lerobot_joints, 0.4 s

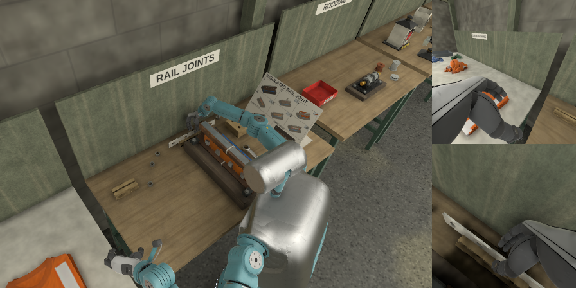R joints 91 39 -74 43 78 -62 26, 703 -390 57, -12 26 -96, 93 -30 -20, 30, tips 15 24 124, 23 69 125, 6 69 125. L joints -40 74 88 126 85 -70 78, 448 422 302, 45 -54 -71, -77 -64 0, 72, tips 16 -3 124, 23 -90 126, 6 -90 126. Torso joints 211. Base. Camera 49 693 1329, 28 -61 -74, -87 -49 8
{"right_j1.pos": 91.5, "right_j2.pos": 39.1, "right_j3.pos": -74.0, "right_j4.pos": 43.0, "right_j5.pos": 78.1, "right_j6.pos": -62.4, "right_j7.pos": 25.8, "right_grip.pos": 32, "right_thumb_x.pos": 14.7, "right_thumb_y.pos": 24.0, "right_thumb_z.pos": 124.0, "right_index_x.pos": 23.4, "right_index_y.pos": 69.3, "right_index_z.pos": 125.1, "right_middle_x.pos": 6.5, "right_middle_y.pos": 69.1, "right_middle_z.pos": 125.2, "left_j1.pos": -40.5, "left_j2.pos": 73.6, "left_j3.pos": 87.9, "left_j4.pos": 126.5, "left_j5.pos": 84.9, "left_j6.pos": -70.1, "left_j7.pos": 77.5, "left_grip.pos": 75, "left_thumb_x.pos": 15.5, "left_thumb_y.pos": -3.1, "left_thumb_z.pos": 124.5, "left_index_x.pos": 23.3, "left_index_y.pos": -90.4, "left_index_z.pos": 125.7, "left_middle_x.pos": 6.2, "left_middle_y.pos": -89.7, "left_middle_z.pos": 125.8, "t1.pos": 211.2, "forward.pos": 0.0, "left.pos": 0.0, "turn_left.pos": 0.0}

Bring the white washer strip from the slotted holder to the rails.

{"right_j1.pos": 90.6, "right_j2.pos": 39.0, "right_j3.pos": -73.8, "right_j4.pos": 42.7, "right_j5.pos": 77.9, "right_j6.pos": -61.6, "right_j7.pos": 25.7, "right_grip.pos": 29, "right_thumb_x.pos": 14.7, "right_thumb_y.pos": 25.9, "right_thumb_z.pos": 124.0, "right_index_x.pos": 23.4, "right_index_y.pos": 67.4, "right_index_z.pos": 125.1, "right_middle_x.pos": 6.5, "right_middle_y.pos": 66.1, "right_middle_z.pos": 125.2, "left_j1.pos": -40.5, "left_j2.pos": 73.6, "left_j3.pos": 87.9, "left_j4.pos": 126.5, "left_j5.pos": 84.9, "left_j6.pos": -70.1, "left_j7.pos": 77.5, "left_grip.pos": 75, "left_thumb_x.pos": 15.9, "left_thumb_y.pos": -3.3, "left_thumb_z.pos": 124.5, "left_index_x.pos": 23.4, "left_index_y.pos": -90.3, "left_index_z.pos": 125.7, "left_middle_x.pos": 6.1, "left_middle_y.pos": -90.7, "left_middle_z.pos": 125.7, "t1.pos": 211.2, "forward.pos": 0.0, "left.pos": 0.0, "turn_left.pos": 0.0}
